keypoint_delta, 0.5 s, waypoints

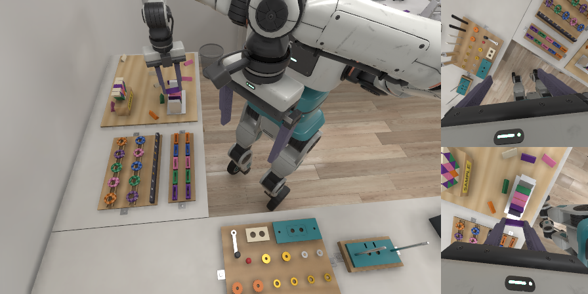R -174 541 635, 0 100 0, 95 0 31, 49. L 69 364 276, 0 100 0, -70 0 72, 128. Base. Camera 1532, 2 83 56, 100 -2 0

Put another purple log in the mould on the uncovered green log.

R500499499506501502494501498 L501500500500500499500500499 B515498392
